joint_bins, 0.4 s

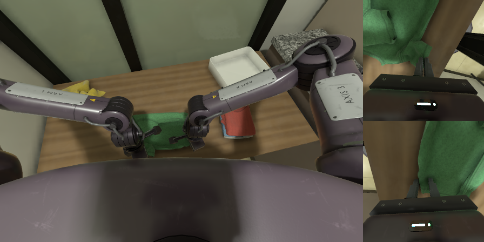R joints 84 17 -123 111 -56 -22 65, 326 -43 14, 8 4 -100, 90 43 9, 26. L joints 85 46 -120 133 -66 -23 108, 257 158 64, -3 -1 -100, -90 -43 3, 3. Torso joints 762. Base. Head 0 64. Camera 116 1 671, 43 0 -90, 0 -100 0

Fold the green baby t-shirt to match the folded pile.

128 127 129 125 128 131 126 37 128 128 128 128 128 128 128 13 128 128 128 128 128 128
